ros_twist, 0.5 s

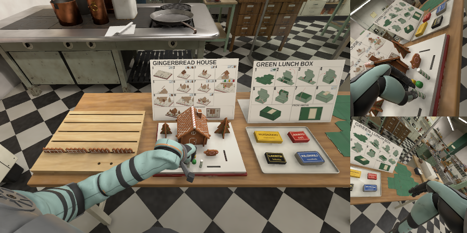R 395 -385 1277, -1 0 -100, 91 -42 -1, 81, tips 13 -10 103, 18 89 104, 3 90 105. L 400 108 924, 4 -2 -100, -97 22 -5, 2, tips 13 -31 104, 18 -48 105, 4 -44 105. Base. Camera 85 29 1487, 65 27 -71, 37 -93 -1

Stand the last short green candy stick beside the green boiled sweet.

right_twist: {linear: {x: 0.000, y: 0.000, z: 0.000}, angular: {x: 0.00, y: 0.00, z: 0.00}}
right_gripper: {position: 0.081}
right_thumb: {thumb_x: 0.000, thumb_y: 0.000, thumb_z: 0.000}
right_index: {index_x: 0.000, index_y: 0.000, index_z: 0.000}
right_middle: {middle_x: 0.000, middle_y: 0.000, middle_z: 0.000}
left_twist: {linear: {x: 0.001, y: 0.000, z: -0.011}, angular: {x: 0.00, y: 0.00, z: 0.00}}
left_gripper: {position: 0.000}
left_thumb: {thumb_x: -0.001, thumb_y: 0.011, thumb_z: 0.004}
left_index: {index_x: 0.001, index_y: -0.008, index_z: 0.003}
left_middle: {middle_x: 0.000, middle_y: 0.000, middle_z: 0.000}
cmd_vel: {linear: {x: 0.000, y: 0.000}, angular: {z: 0.000}}
